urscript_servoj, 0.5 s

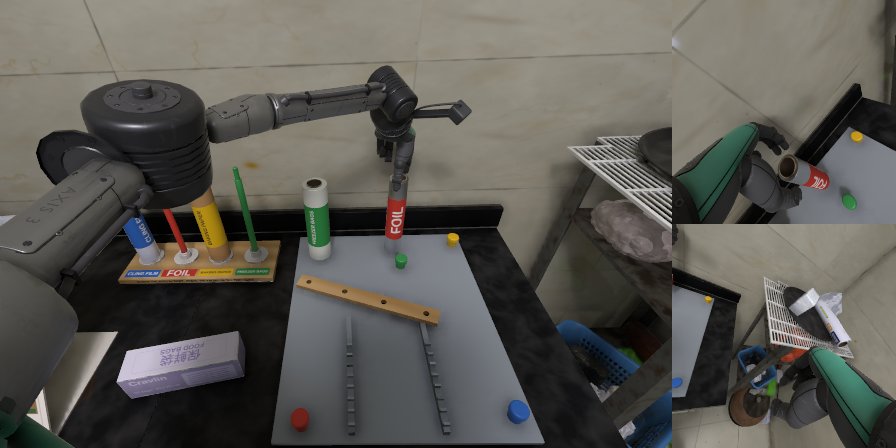R joints 29 98 -2 135 82 -78 54, 394 -301 1131, 0 0 -100, 99 -14 0, 11, tips 14 28 124, 15 65 125, 7 44 74, -10 41 66, -22 39 60. L joints 100 23 -102 55 73 -57 47, 713 161 1006, 0 1 -100, -99 -11 0, 56, tips 15 -11 124, 24 -83 125, 6 -82 126, -10 -40 66, -21 -39 60. Torso joints 287. Base. Head 23 34. Camera 117 35 1354, 71 33 -62, 40 -92 -3
servoj([0.5063, 1.7121, -0.0312, 2.3618, 1.4303, -1.3575, 0.9447]) # right
rq_move(225) # right
set_thumb([0.014, 0.028, 0.124]) # right
set_index([0.015, 0.065, 0.125]) # right
set_middle([0.007, 0.044, 0.074]) # right
set_ring([-0.010, 0.041, 0.066]) # right
set_little([-0.022, 0.039, 0.060]) # right
servoj([1.7446, 0.4004, -1.7829, 0.9651, 1.2756, -0.9917, 0.8193]) # left
rq_move(105) # left
set_thumb([0.015, -0.011, 0.124]) # left
set_index([0.024, -0.083, 0.125]) # left
set_middle([0.006, -0.082, 0.126]) # left
set_ring([-0.010, -0.040, 0.066]) # left
set_little([-0.021, -0.039, 0.060]) # left
set_torso([0.287])
set_base([0.000, 0.000, 0.0000])
set_head([0.4091, 0.5936])

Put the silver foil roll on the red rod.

servoj([0.5009, 1.7118, -0.0261, 2.3612, 1.4299, -1.3577, 0.9447]) # right
set_index([0.015, 0.065, 0.126]) # right
set_middle([0.007, 0.044, 0.073]) # right
set_ring([-0.010, 0.041, 0.065]) # right
set_little([-0.021, 0.039, 0.060]) # right
servoj([1.7180, 0.3959, -1.7855, 0.9564, 1.2574, -0.9686, 0.8308]) # left
rq_move(115) # left
set_thumb([0.015, -0.013, 0.124]) # left
set_index([0.024, -0.080, 0.125]) # left
set_middle([0.006, -0.079, 0.126]) # left
set_ring([-0.010, -0.041, 0.066]) # left
set_base([0.000, 0.000, 0.0003])
